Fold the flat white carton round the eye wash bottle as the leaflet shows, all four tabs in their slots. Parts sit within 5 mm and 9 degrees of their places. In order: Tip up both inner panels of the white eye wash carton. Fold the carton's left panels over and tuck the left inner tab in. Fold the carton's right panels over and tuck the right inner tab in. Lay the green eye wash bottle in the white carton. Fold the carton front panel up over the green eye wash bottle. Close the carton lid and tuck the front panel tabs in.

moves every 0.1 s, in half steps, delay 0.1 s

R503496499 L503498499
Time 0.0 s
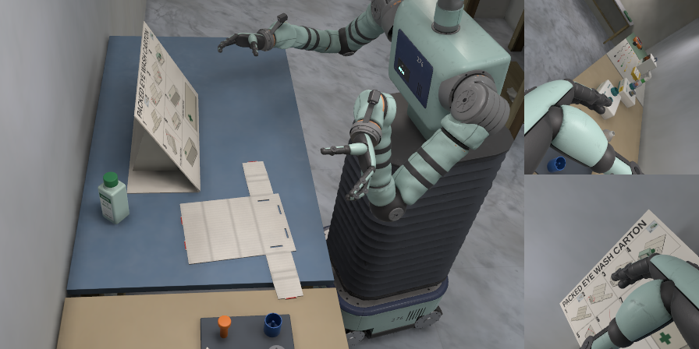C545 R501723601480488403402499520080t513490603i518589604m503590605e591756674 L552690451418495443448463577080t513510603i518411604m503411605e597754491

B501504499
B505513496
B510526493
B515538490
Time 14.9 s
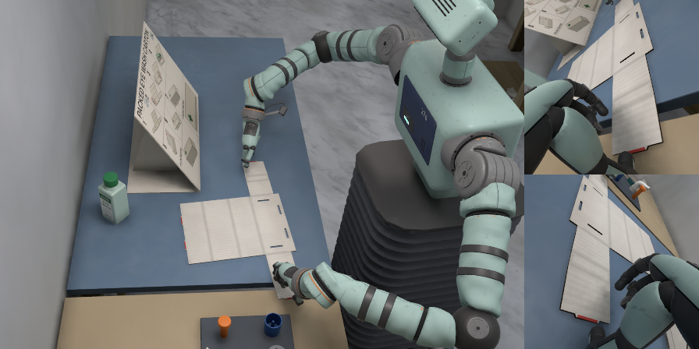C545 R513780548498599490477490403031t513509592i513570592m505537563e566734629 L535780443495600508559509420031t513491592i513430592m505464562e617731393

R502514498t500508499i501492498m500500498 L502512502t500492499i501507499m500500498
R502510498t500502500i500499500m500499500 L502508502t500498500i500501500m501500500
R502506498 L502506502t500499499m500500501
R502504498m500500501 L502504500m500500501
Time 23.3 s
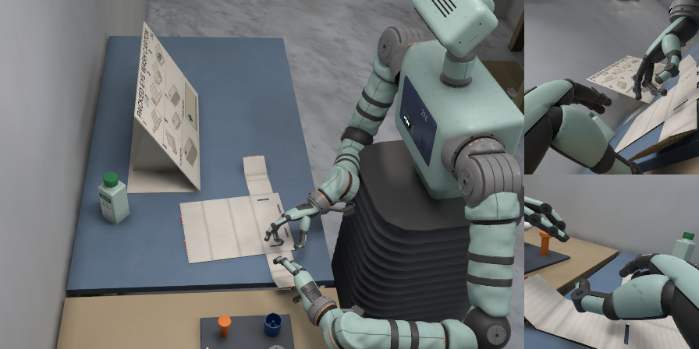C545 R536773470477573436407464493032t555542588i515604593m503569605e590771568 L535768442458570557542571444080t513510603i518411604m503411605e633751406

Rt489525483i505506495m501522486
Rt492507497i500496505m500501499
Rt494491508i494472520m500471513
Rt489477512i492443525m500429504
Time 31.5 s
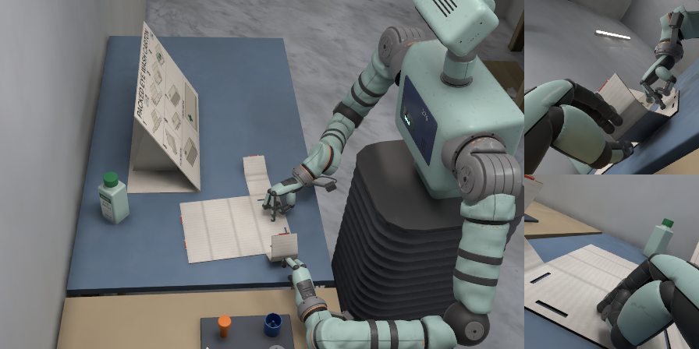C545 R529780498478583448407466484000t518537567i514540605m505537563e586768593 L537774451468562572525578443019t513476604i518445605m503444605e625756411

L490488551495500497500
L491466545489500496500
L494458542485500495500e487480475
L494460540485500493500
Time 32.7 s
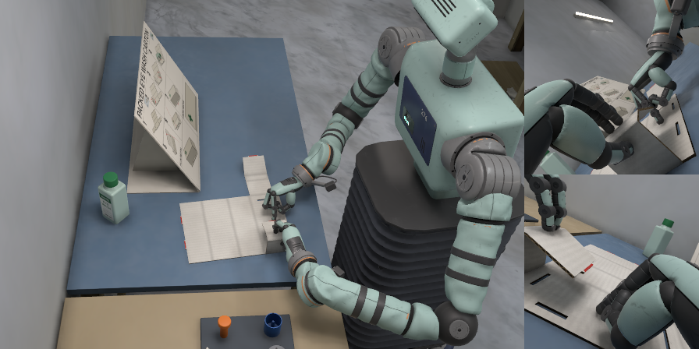C545 R529779497479583448407466484000t518537568i515538604m505537563e585769590 L532769472472573563530569434021t512477604i518443606m503443606e619756411

R503496456496500497500i500501500e489500461 L503508496m500503499
R507496465i500501500 L504502493502500500500
R508496471i500501500 L504494493505500503500i500502499m500503499
R508500471i500501500 L503490496511500506500t501499500
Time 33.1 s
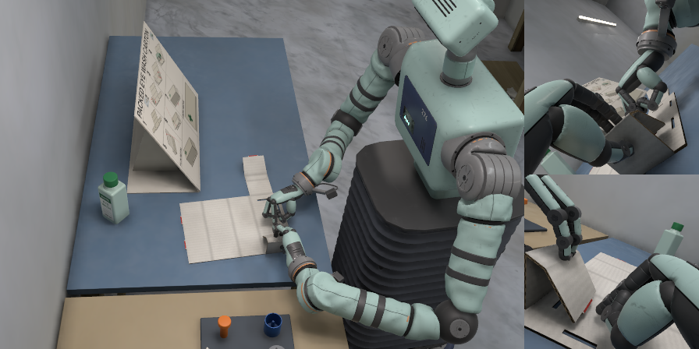C545 R529778487480582446407467485000t518536568i515537604m505537563e584769582 L533771471471571565529571435019t512477605i518445605m503444605e621756413

R507500473i500501500 L502492498517500507500
R507498473 L502496502519500508500t501498499
R506496479 L501498506517500507500
R505496487 L501496506511500506500i500499501
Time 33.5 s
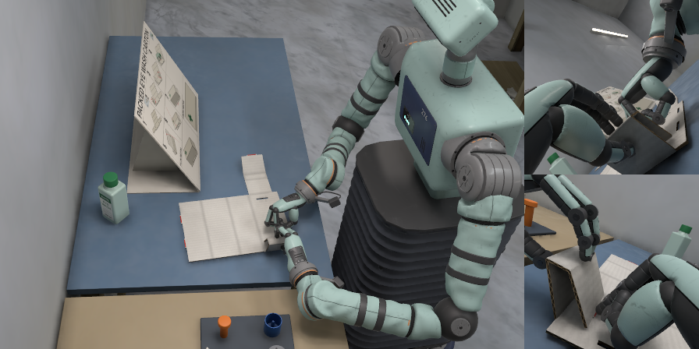C545 R530779481480582446407467485000t518536568i515537603m505537563e585770576 L533769471468561573525580445021t513479605i518446605m503446605e622760417

R504498493i499502501 L500494508502500500500t501495499
L501494506493500496500t501495499
R502498502i499504501 L499498506483500493500t501494499m501500500
R501500504i499505501 L499502506478500489500m500499501
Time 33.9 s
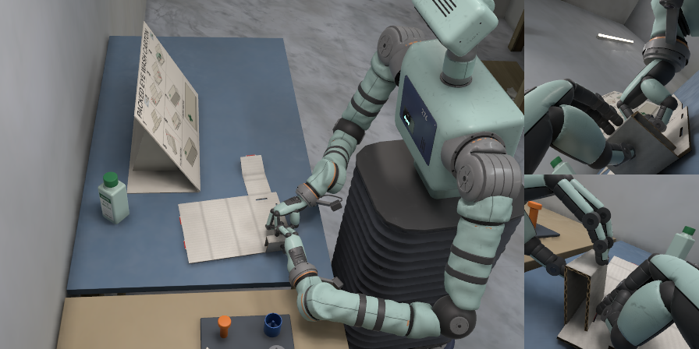C545 R531778480480582446407467485000t518537568i515538604m505537563e585770575 L533769471467560573524580445021t512479605i518445606m503446605e622760417

R501500506 L501502506476500489500t501493499
Ri499505502 L501498504479500492500
L502498502487500495500t501495499
Ri499505501 Lm500501500
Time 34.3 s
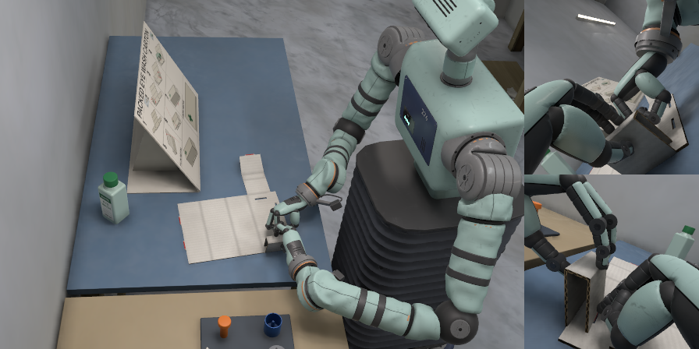C545 R531779480480582446407467485000t518537567i514541605m505537563e585770576 L533770471472574561530567432019t513475604i518444606m503444606e619754410

Ri500501500 L499494506i500502499
R500498500i500498499 L498488512
Ri500497499 L499486514t501497499i500502499m500501499
R502498498 L499486514
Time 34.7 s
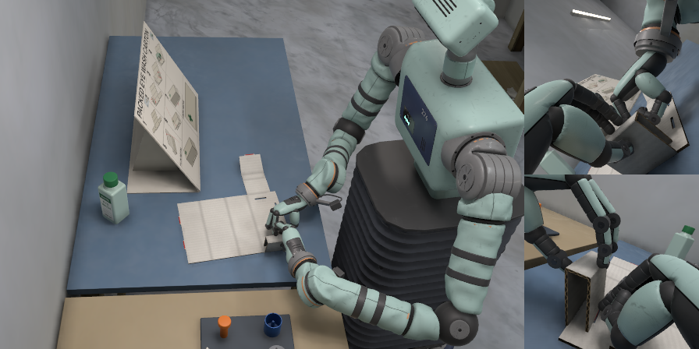C545 R531779480480582446407467485000t518537567i514543605m505537563e585770576 L532769472473575560530566432019t513477605i518445605m503445606e619754410

Ri501497499 L500490512i500499501
Ri501497499 Lm500499500
Ri501496499 Lt501492498
hold
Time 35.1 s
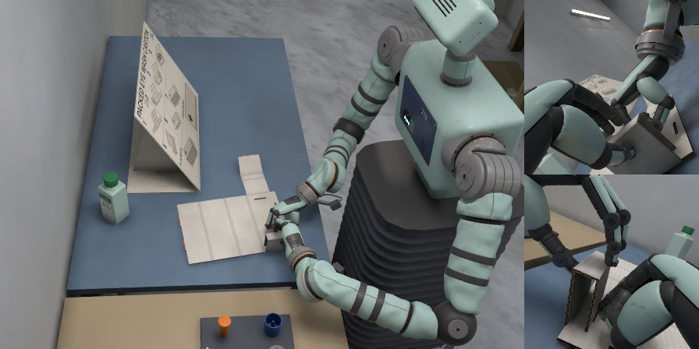C545 R530779480479582446407467485000t518537567i514542605m505537563e585770576 L532768473473575560531566431022t513479605i518445606m503445605e618754410

Lt501491498
Ri500498499 Le493486484
Ri500496499 Lt501491498e485464464
Le480450457
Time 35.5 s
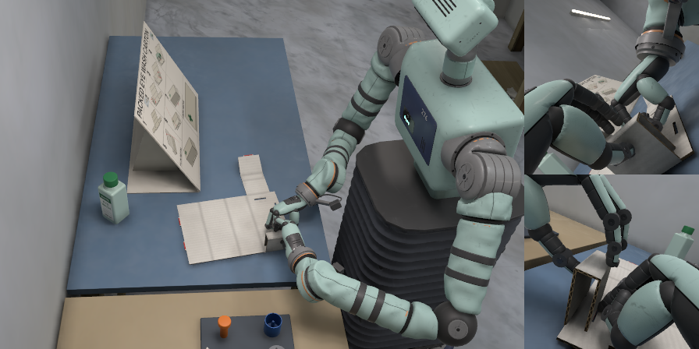C545 R530779480480582446407467485000t518537567i514541605m505537563e585770576 L532768474473575560531566431021t513478604i518444606m503445605e618752408

Ri500498499 Le478448459
R504498499i501496499 L501496504t501492499e479460471
R505498497 L500496508e488482489
hold
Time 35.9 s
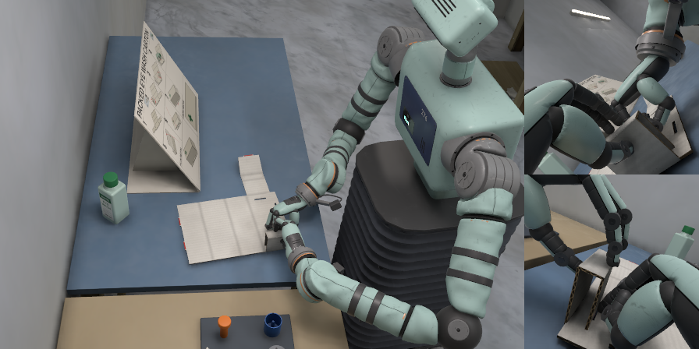C545 R531779480480582446407467485000t518537567i514540605m505537563e585770576 L532767474473575560530566431019t513476604i518444606m503445605e613741399

Lt500493499
R502498502i500497499 L502498500
R500498508 L502496490
R498492520i500498499e492498521 L503482484t500495499
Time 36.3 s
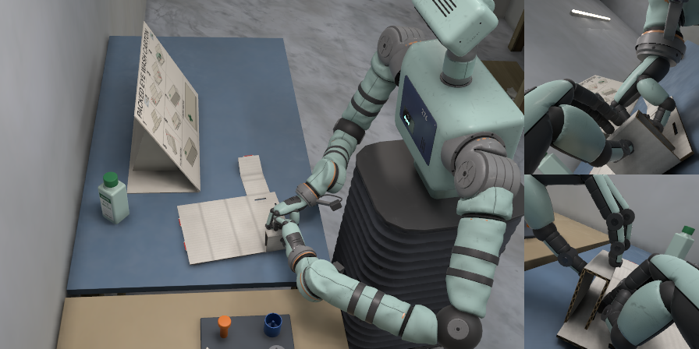C545 R531779480480582446407467485000t518537567i515539604m505537563e585770576 L532767473473575560530566431016t513473604i518444606m503444605e614741399

R495476536i500501500e490496531 L505458483t500501500i500501499
R490464551499496504500i500501500e484492548 L504448499503494496500t500505501
R487458567500488510500i499504501e473484572 L500456529508482491500t499506501
R483454576499480514500i499503501e460470596 L496470550509474485500
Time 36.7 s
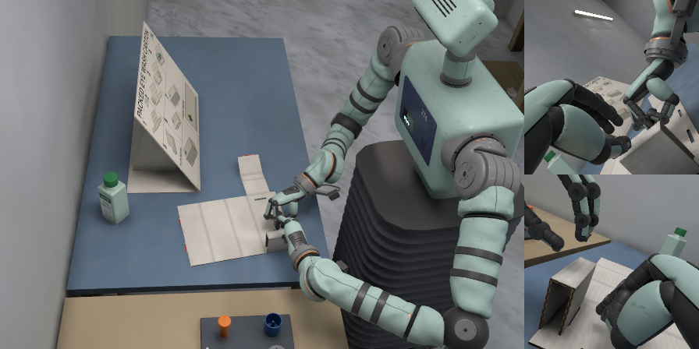C545 R529775487480582446407466484000t518537568i515537604m505537563e583769583 L533761471473575560532566433014t513472604i518445605m503444605e615737396

R481454576500474518500e454452609 L493478558511470486500t500503500
R481458576500470520500i500501501e455436615 L492484560511470486500
R479464573500470520500e461424613 L495490558513474486500
R477470573500472520500i500501500e469414606 L492494551513474488500
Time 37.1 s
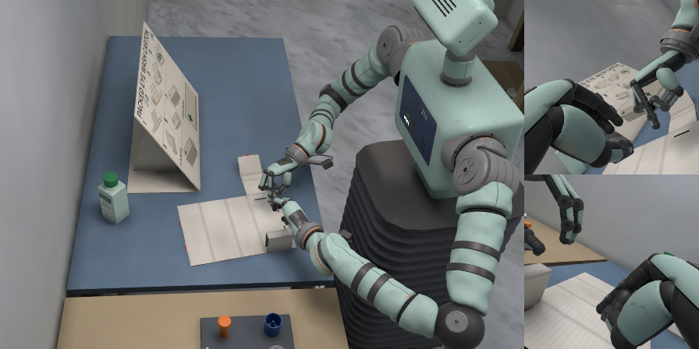C545 R525765503479579442417454467000t518537568i515539604m505537563e574759606 L531756483468574560553566447019t513476604i518445605m503444605e606726393

R475472577500470522500 L490498551511470488500
R472476580500468522500 L491504553509470485500
R469480582500470522500i500499500 L491506555509470484500
R469484582500470522500 L491506555509470484500
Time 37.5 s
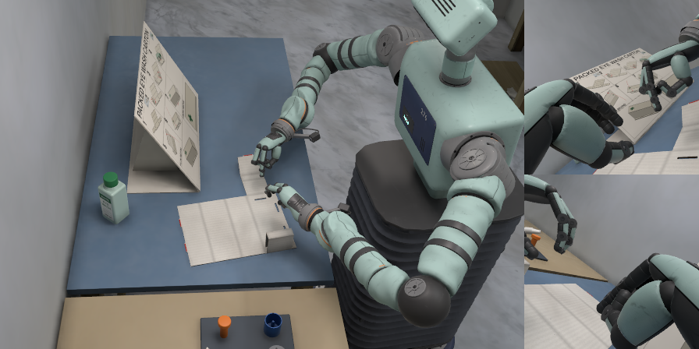C545 R518759522480575437438441449000t518537567i515540604m505537563e569733632 L528756496462571559570564468019t513477604i518445605m503444605e584715400

R471490582500468522500i500499500 L491504555509470485500
R472496580500468520500i500501500 L491506555509470485500
R474506580500468520500 L491506555511470486500
R478524571500468522500 L491510555511470486500
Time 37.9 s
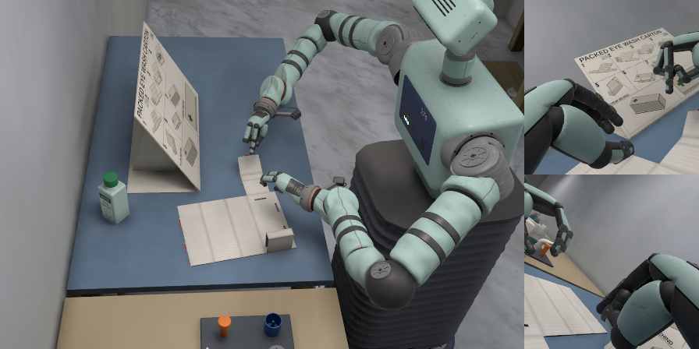C545 R511758540483572433462433436000t518537567i515539604m505537563e568716639 L526758508458572555582556490019t513477604i518445605m503444605e573723413

R485548546500470522500 L492516551511470486500e479562573
R493554523501474516500i500501500 L493526546511470486500e492566572
R500530508500486508500 L495536536511470486500
Ri500501500 L496544528511470486500
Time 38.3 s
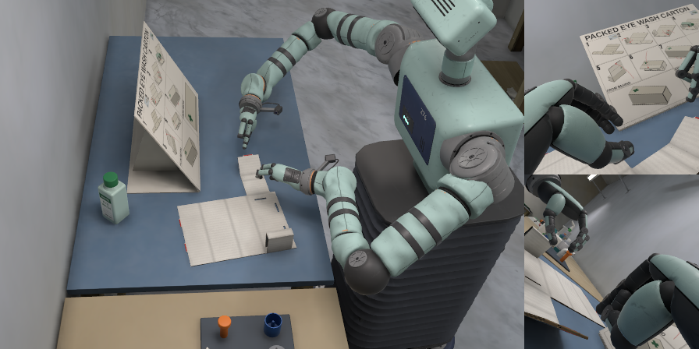C545 R508768550487570430486429431000t518537568i515538604m505537563e565720636 L523764520454573551588546514019t513477604i518445605m503444605e570735428

R505498497i499503501 L500548522511470486500
L500540518508474489500
Ri499504501 L500520508505486495500
Ri500501500
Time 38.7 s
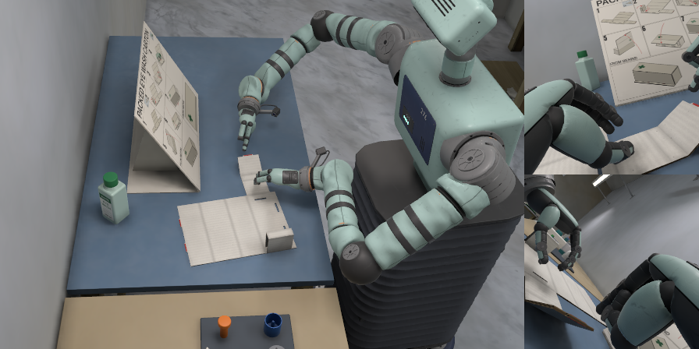C545 R508768550487570430487429431000t518537568i515538604m505537563e565720636 L522773524451574547587537533019t513477604i518445605m503444605e572743438

Ri500501500
hold
hold
hold
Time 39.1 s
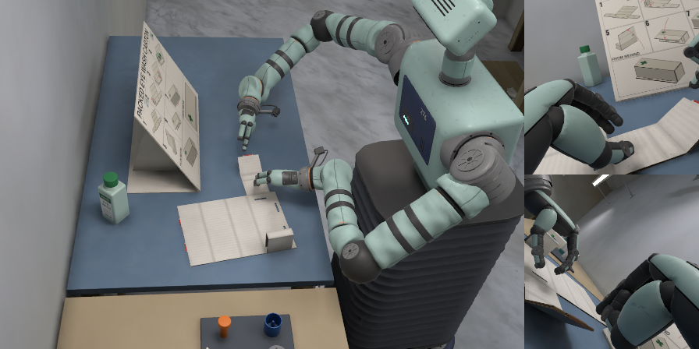C545 R508768550487570430486429431000t518537568i515538604m505537563e565720636 L522773524451573547587536535019t513477604i518445605m503444605e572743438

R505496497 L502496498
R505496495 L503496496
hold
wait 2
Lt501499500i500498501
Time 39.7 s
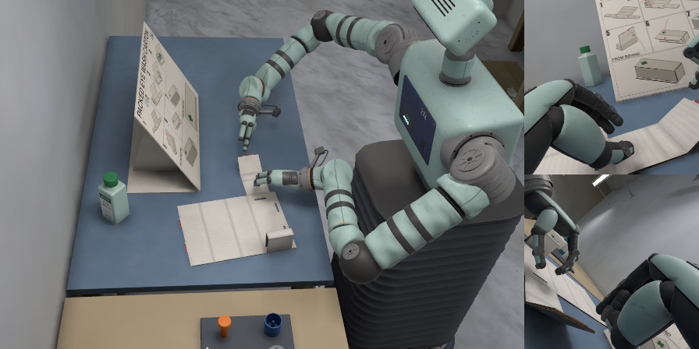C545 R508768549487570430486429431000t518537568i515538604m505537563e565720636 L522773524451573547587536535019t513477604i518445605m503444605e572743438

Lt517492499i501490502m500494503
Lt536477491i502463496m500479504
Lt541462478i504444483m500452498
Lt527452466i504450479m500440485
Lt500453463i502469481m500448477
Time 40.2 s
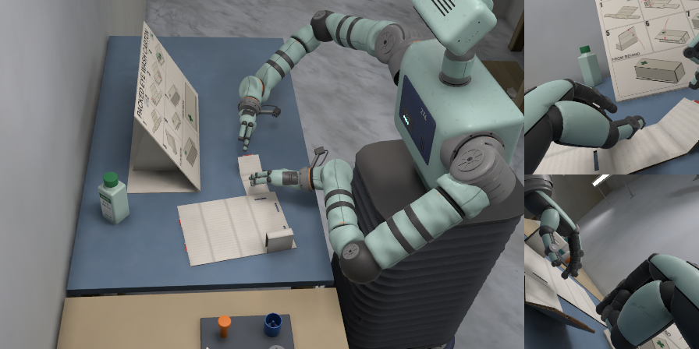C545 R508768549487570430486429431000t518537568i515538604m505537563e565720636 L522773524451573547587536535032t552452593i520402599m503413609e572743438

Lt491468474i501486488
Lt492485487i500497498m500492493
Lt497499500i496513511m500510508
Lt497514509i492540523m500546518
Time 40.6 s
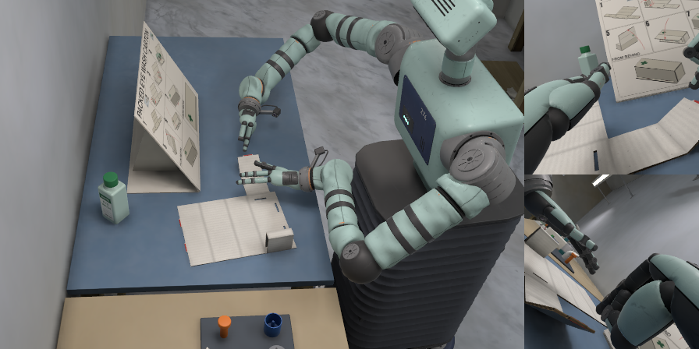C545 R508768549487570430486429431000t518537568i515538604m505537563e565720636 L522773524451573547587536535024t550414562i522381584m503374588e572743438

Lt490526512i492563520m501579498
Lt479537506i496562510m502575469
Lt475535498i499540501m502547457
Lt480526494i501518497
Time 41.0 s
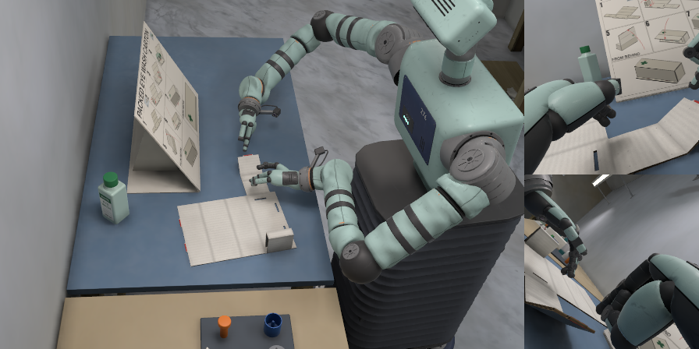C545 R508768549487570430486429431000t518537568i515538604m505537563e565720636 L522773524451573547587536535000t539435574i513438608m504448594e572743438

Lt488515497i500507498
Lt494507498
Lt497504499i500504499m500500499
Rt500501507i499512503m500500505
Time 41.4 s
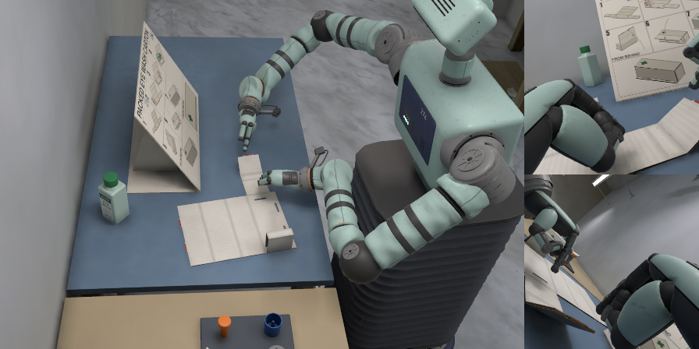C545 R508768549487570430486429431000t518537568i515538604m505537563e565720636 L522773524451573547587536535000t520461569i514456605m505464563e572743438

Rt498491528i499528505m499505522 Lt499501499i501504499
Rt496469537i501543502m498526538 Li500501500
Rt495453528i502540499m499547537
Ri502525497m499544522
